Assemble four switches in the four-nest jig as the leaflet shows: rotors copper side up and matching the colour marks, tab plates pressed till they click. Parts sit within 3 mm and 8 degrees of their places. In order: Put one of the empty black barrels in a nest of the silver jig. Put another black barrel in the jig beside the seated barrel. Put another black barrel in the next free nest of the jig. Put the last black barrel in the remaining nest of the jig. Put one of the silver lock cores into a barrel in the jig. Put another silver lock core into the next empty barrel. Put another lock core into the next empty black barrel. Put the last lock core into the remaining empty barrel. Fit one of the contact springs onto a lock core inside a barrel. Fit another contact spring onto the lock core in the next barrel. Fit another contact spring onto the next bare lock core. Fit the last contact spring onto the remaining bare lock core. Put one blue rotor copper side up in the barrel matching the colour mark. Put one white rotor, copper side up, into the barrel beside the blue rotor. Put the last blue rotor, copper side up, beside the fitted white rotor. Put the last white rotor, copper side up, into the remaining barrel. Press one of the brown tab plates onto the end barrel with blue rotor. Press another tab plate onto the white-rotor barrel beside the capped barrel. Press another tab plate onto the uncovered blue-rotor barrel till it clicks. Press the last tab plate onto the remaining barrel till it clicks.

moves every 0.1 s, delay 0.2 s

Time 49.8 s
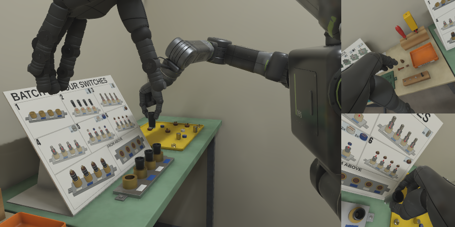C513 R487551459500600500418500557010t515530624i515565625m507544563r490543556l478542551e543500512 L486509326500600500599500487096t515512623i521394624m504394625r487393622l472396602e550511278

R490499442e470497447
R490500441e474497445
R491505442
R491508443
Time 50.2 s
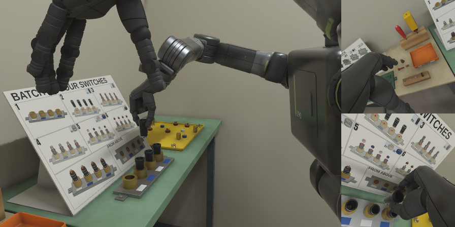C513 R482551435500600500418500557010t515530624i515565625m507544563r490543556l478542551e530499492 L486509326500600500599500487096t515512623i521394624m504394625r487393622l472396602e550511278

R492516450
R493522460
R496525473
R498523486e496511483
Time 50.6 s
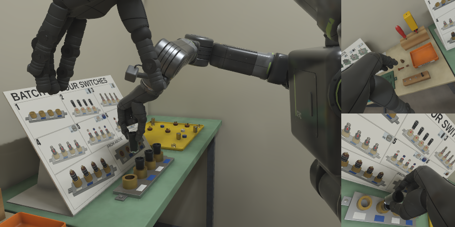C513 R478556413500600500418500557010t515530624i515565625m507544563r490543556l478542551e524503473 L486509326500600500599500487096t515512623i521394624m504394625r487393622l472396602e549511278

R500515495
R501506500
hold
R501499501
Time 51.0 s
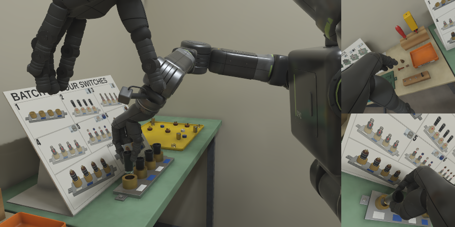C513 R477564408500600500418500557010t515530624i515565625m507544563r490543556l478542551e523506468 L486509326500600500599500487096t515512623i521394624m504394625r487393622l472396602e549511278

hold
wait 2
R502499502
hold
R502498502
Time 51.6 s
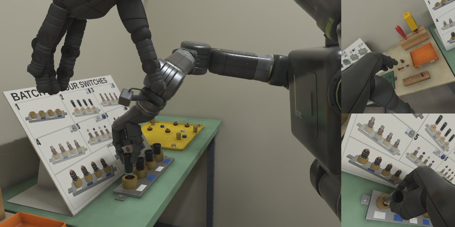C513 R477565408500600500418500557010t515530624i515565625m507544563r490543556l478542551e523506468 L486509326500600500599500487096t515512623i521394624m504394625r487393622l472396602e550511278

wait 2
R501499501
hold
R500501500
R500504500
R500505500
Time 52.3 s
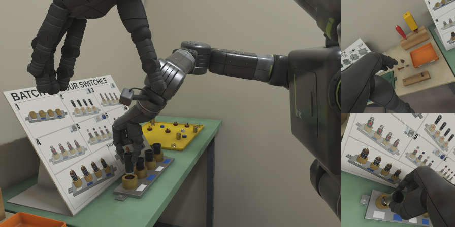C513 R477564408500600500418500557010t515530624i515565625m507544563r490543556l478542551e523506469 L486509326500600500599500487096t515512623i521394624m504394625r487393622l472396602e550511278

R501505500
R501505500
R501505501
R501504501
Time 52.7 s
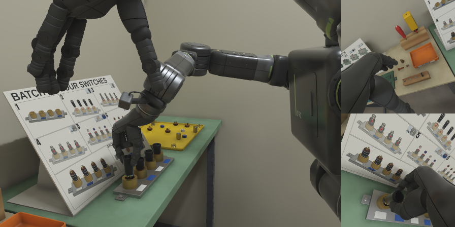C513 R477567408500600500418500557010t515530624i515565625m507544563r490543556l478542551e522508468 L486509326500600500599500487096t515512623i521394624m504394625r487393622l472396602e550511278

R501504501
R501505501
R501505501
R501505501
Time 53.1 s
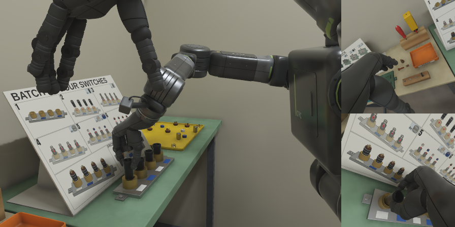C513 R477569408500600500418500557010t515530624i515565625m507544563r490543556l478542551e522509468 L486509326500600500599500487096t515512623i521394624m504394625r487393622l472396602e550511278

R501505501
R501505501
R501504501
R501503501
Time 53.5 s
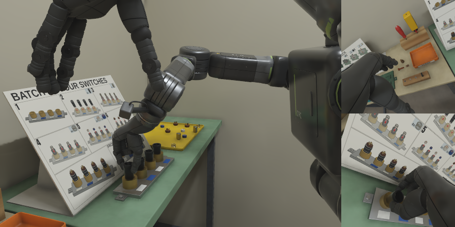C513 R477572408500600500418500557010t515530624i515564625m507544563r490543556l478542551e522510468 L486509326500600500599500487096t515512623i521394624m504394625r487393622l472396602e550511278

R501502501
hold
hold
hold
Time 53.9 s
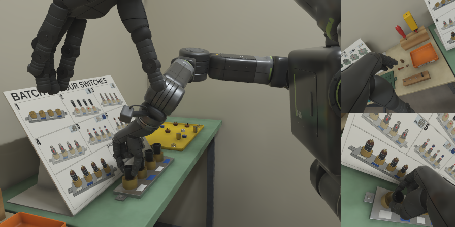C513 R477573408500600500418500557010t515530624i515564625m507544563r490543556l478542551e522511468 L486509326500600500599500487096t515512623i521394624m504394625r487393622l472396602e550511278

Rt501510497i501490497
Rt500502500i500498500
Rt500499500i500501500
Rt500499500i500502500
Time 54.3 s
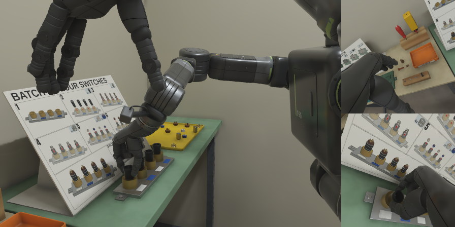C513 R477573408500600500418500557010t515529624i515565625m507544563r490543556l478542551e522511468 L486509326500600500599500487096t515512623i521394624m504394625r487393622l472396602e550511278

Rt500499500i500502500
Rt500498500i500502500
Rt500496500i500503500
hold
Rt500497500i500502500m500499505r500498504l500498504
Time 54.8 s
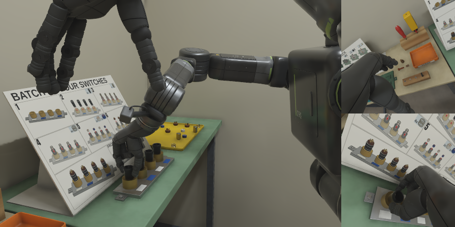C513 R477573408500600500418500557016t515525624i515568625m507544563r490543556l478542551e522511468 L486509326500600500599500487096t515512623i521394624m504394625r487393622l472396602e550511278

Rm500500506r500499504l500499503
R501496500i500501500m500500506r500498507l501498505
R501488500i500501500m500500506l501500503
R502480503m500500502r500500503l500500503
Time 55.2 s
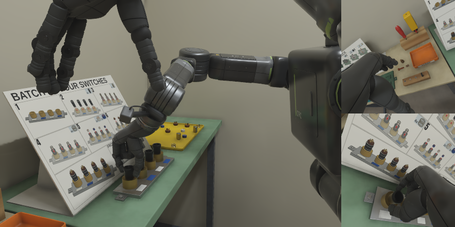C513 R477573408500600500418500557020t515523624i515571625m507544569r490541561l478540555e522511468 L486509326500600500599500487096t515512623i521394624m504394625r487393622l472396602e550511278

R504476508m499500502r500500502l500500502e503485508
R507477517500499500500m499500502r500500502e504485516
R511481530500498500500l500500501e507486530
R514485542500497500500r500500501l500500501e510490542
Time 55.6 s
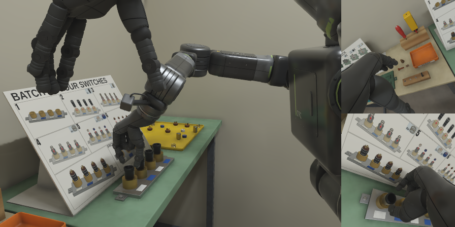C513 R478565410500600500418500557020t515523624i515571625m506544573r490540565l478540558e523506471 L486509326500600500599500487096t515512623i521394624m504394625r487393622l472396602e550511278

R517490551500497500500m500500501e515491551
R519494555500496500500
R520496557500496500500l501499501
R521498557500495499500
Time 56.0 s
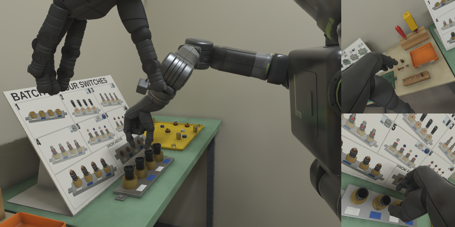C513 R484561429499600500415499553020t515523624i515572625m506543574r490540566l478540559e529503491 L486509326500600500599500487096t515512623i521394624m504394625r487393622l472396602e550511278

R521499557500495499500e534502554
R520499557500495500500e539502551
R520499557500496500500e545503551
R520499557500495500500e550506548
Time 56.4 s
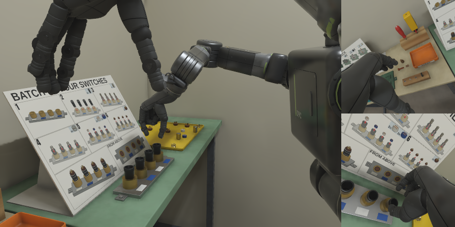C513 R492561451499600500412500547020t515523624i515572625m506543574r490540566l479539560e543504514 L486509326500600500599500487096t515512623i521394624m504394625r487393622l472396602e550511278

R520499557500495500500e554508543
R520500557501495499500
R520500557501496499500
R520504557500496500500
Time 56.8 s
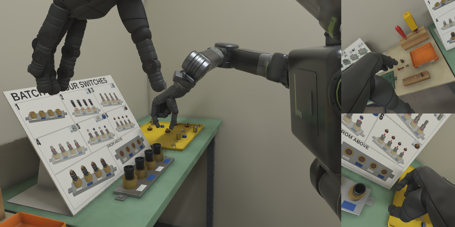C513 R500560473499600500409500541020t515523624i515572625m506543574r490540566l479539560e564506531 L486509326500600500599500487096t515512623i521394624m504394625r487393622l472396602e550510278

R520507556500496500500
R519512552500496500500
R516518544500497500500
R512523534500498500500
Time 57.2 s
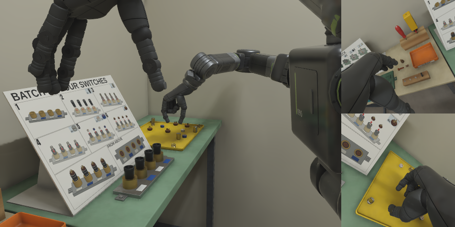C513 R508563495500600500407500536020t515523624i515572625m506543574r490540566l479539560e589513541 L486509326500600500599500487096t515512623i521394624m504394625r487393622l472396602e550510278

R507523520
R503519509
hold
hold
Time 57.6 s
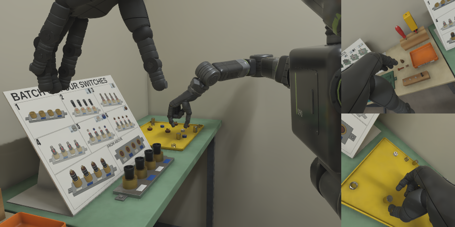C513 R511572505500600500406500534020t515523624i515572625m506543574r490540566l479539560e599517542 L486509326500600500599500487096t515512623i521394624m504394625r487393622l472396602e550510278

hold
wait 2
R500500499
R499500499
hold
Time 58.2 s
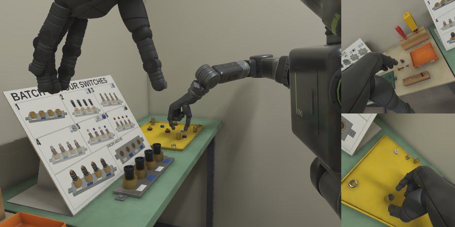C513 R511573505500600500406500534020t515523624i515572625m506543574r490540566l479539560e599517542 L486509326500600500599500487096t515512623i521394624m504394625r487393622l472396602e550510278

hold
hold
R499505500
R497511501
R497514501
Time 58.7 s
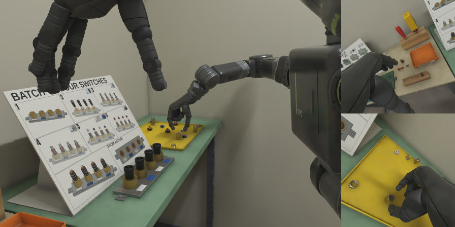C513 R511574505500600500406500534020t515523624i515572625m506543574r490540566l479539560e599517542 L486509326500600500599500487096t515512623i521394624m504394625r487393622l472396602e550510278

R499512500
R501508500
hold
hold
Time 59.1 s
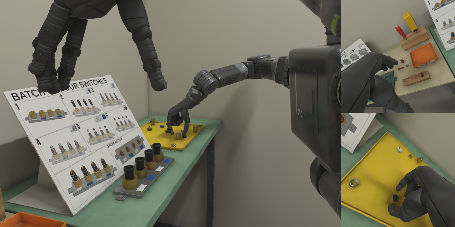C513 R510579505500600500406500534020t515523624i515572625m506543574r490540566l479539560e597518542 L486509326500600500599500487096t515512623i521394624m504394625r487393622l472396602e550510278

R500499500
hold
Rt500505500i500495500
Rt500511500i500489500
Rt500512500i500489500
Rt500503500i500495500
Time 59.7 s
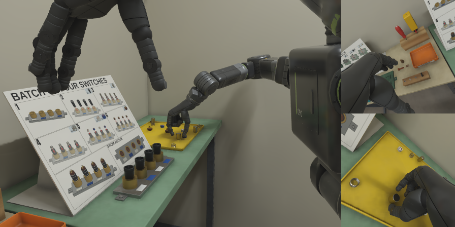C513 R510579505500600500406500534013t515528624i515567625m506543574r490540566l479539560e597518542 L486509326500600500599500487096t515512623i521394624m504394625r487393622l472396602e550510278

Rt501505498i501495498m500500499r500500499l500500499
Rt501510497i502490497m500500497r500500497l500500497
Rt501514496i502487496
Rm500500497r500500497l501500497
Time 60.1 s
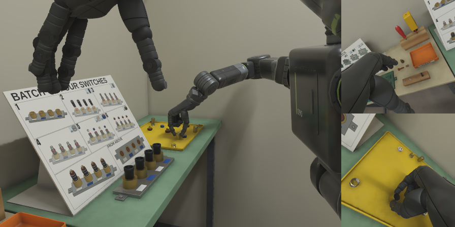C513 R510579505500600500406500534005t515533624i516561625m506544573r490540565l479539558e597518542 L486509326500600500599500487096t515512623i521394624m504394625r487393622l472396602e550510278

R500496500t502514496i502487496m500500497r500500497
R500490500m500500497l501501498
R500481499m500500497r500500497l500501498
R500473496t501513496m500500497l500500498
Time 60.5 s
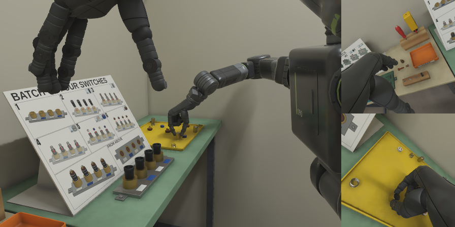C513 R510577505500600500406500534004t515533624i516561625m506544569r491540561l479539555e597518542 L486509326500600500599500487096t515512623i521394624m504394625r487393622l472396602e550510278

R498468490m500500497r500501497l500500498
R496468483
R493472476m500500497r499501498l500501498e476488497
R490476469e467483494
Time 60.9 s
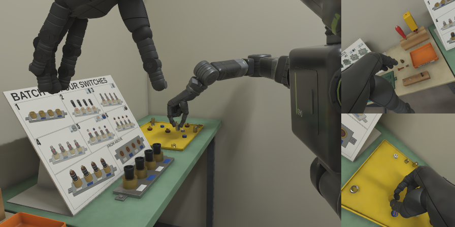C513 R509566501500600500406500534004t515533624i516561625m506544566r491541558l479540553e595516542 L486509326500600500599500487096t515512623i521394624m504394625r487393622l472396602e550510278

R488481461
R487486455t502513496m500501499r500501499l500501499
R486491449
R485496446
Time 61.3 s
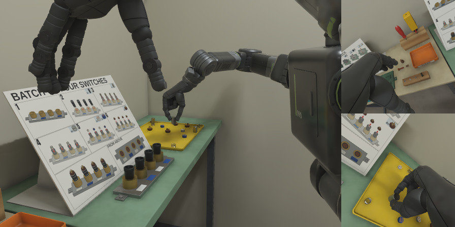C513 R504559487500600500406500534004t515533624i516561625m506544563r490541556l478541551e580510538 L486509326500600500599500487096t515512623i521394624m504394625r487393622l472396602e550511278

R484499445e444486469
R484502446e447487465
R486503449e453490465
R488505456
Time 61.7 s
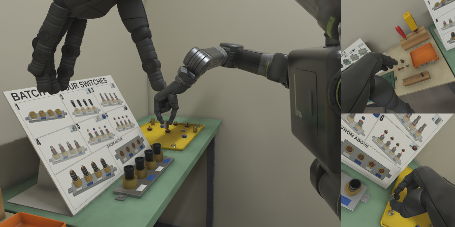C513 R497558465500600500406500534005t515533624i516561625m506545563r490542556l478541551e558504527 L486509326500600500599500487096t515512623i521394624m504394625r487393622l472396602e550511278

R491506466
R494509478
R498508489
R500504497
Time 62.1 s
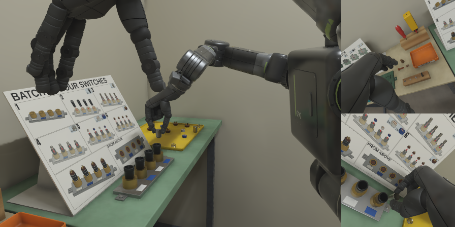C513 R493561451500600500406500534005t515533624i516561625m506545563r490542556l478541551e545504516 L486509326500600500599500487096t515512623i521394624m504394625r487393622l472396602e550511278

R501500500
hold
hold
hold
hold
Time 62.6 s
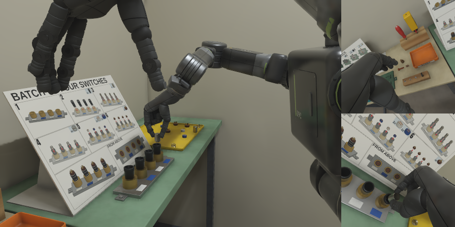C513 R493562450500600500406500534005t515533624i516561625m506545563r490542556l478541551e544504515 L486509326500600500599500487096t515512623i521394624m504394625r487393622l472396602e550511278

R502499502
hold
hold
hold
hold
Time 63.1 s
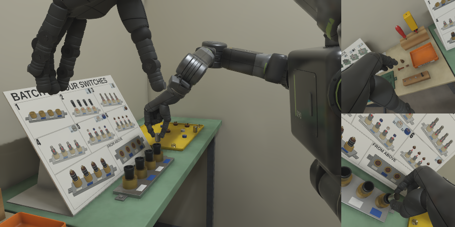C513 R493562450500600500406500534005t515533624i516561625m506545563r490542556l478541551e544504516 L486509326500600500599500487096t515512623i521394624m504394625r487393622l472396602e550511278

R499500502
R498501502
R498503502
R500503502
R501504501
R501504501
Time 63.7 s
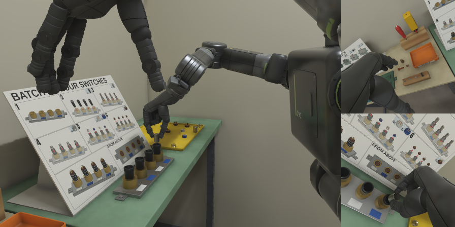C513 R492563450500600500406500534005t515533624i516561625m506545563r490542556l478541551e544505516 L486509326500600500599500487096t515512623i521394624m504394625r487393622l472396602e550511278

R501504501
R501504501
R501504501
R501504500
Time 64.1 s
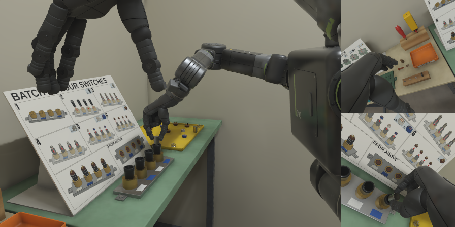C513 R492565451500600500406500534005t515533624i516561625m506545563r490542556l478541551e544506516 L486509326500600500599500487096t515512623i521394624m504394625r487393622l472396602e550511278

R501504500
R501504501
hold
hold
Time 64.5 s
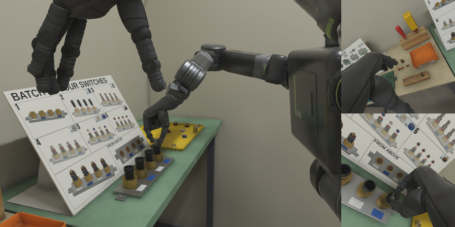C513 R492567450500600500406500534005t515533624i516561625m506545563r490542556l478541551e544507516 L486509326500600500599500487096t515512623i521394624m504394625r487393622l472396602e550511278

hold
Rt502510497i501490497r500501500
Rt500503499i500497499
Rt500499500i500501500r500499500
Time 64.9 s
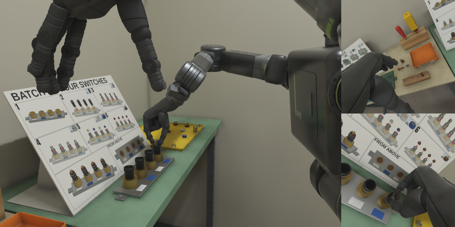C513 R492568451500600500406500534005t516533624i516561625m506545563r490542556l478541551e544508516 L486509326500600500599500487096t515512623i521394624m504394625r487393622l472396602e550511278

Rt500499500i500501500r500499500
Rt500498500i500502500
Rt500498500i500502500
Rt500494500i500505500m500500502r500500501l500499501
